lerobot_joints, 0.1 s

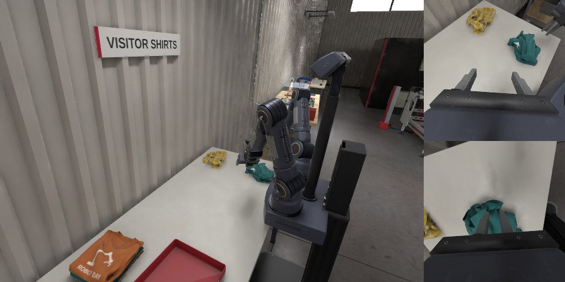R joints 38 18 -19 124 14 16 24, 277 -456 113, 19 0 -98, -98 6 -19, 23. L joints -27 20 3 139 -26 -9 -6, 344 -31 247, 38 -60 -70, -85 -53 0, 80. Torso joints 590. Base. Camera -26 1124 889, 42 -82 -39, -88 -47 4
{"right_j1.pos": 37.8, "right_j2.pos": 18.4, "right_j3.pos": -19.0, "right_j4.pos": 123.9, "right_j5.pos": 13.8, "right_j6.pos": 16.1, "right_j7.pos": 24.1, "right_grip.pos": 21, "left_j1.pos": -26.7, "left_j2.pos": 20.2, "left_j3.pos": 3.4, "left_j4.pos": 138.8, "left_j5.pos": -26.1, "left_j6.pos": -9.4, "left_j7.pos": -5.6, "left_grip.pos": 73, "t1.pos": 590.5, "forward.pos": 0.0, "left.pos": 0.0, "turn_left.pos": 0.0}

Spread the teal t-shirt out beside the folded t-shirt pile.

{"right_j1.pos": 35.1, "right_j2.pos": 21.7, "right_j3.pos": -21.3, "right_j4.pos": 124.2, "right_j5.pos": 15.9, "right_j6.pos": 12.7, "right_j7.pos": 29.8, "right_grip.pos": 21, "left_j1.pos": -26.6, "left_j2.pos": 20.3, "left_j3.pos": 3.5, "left_j4.pos": 138.8, "left_j5.pos": -26.2, "left_j6.pos": -9.4, "left_j7.pos": -5.5, "left_grip.pos": 73, "t1.pos": 590.5, "forward.pos": -0.1, "left.pos": -0.1, "turn_left.pos": 0.0}
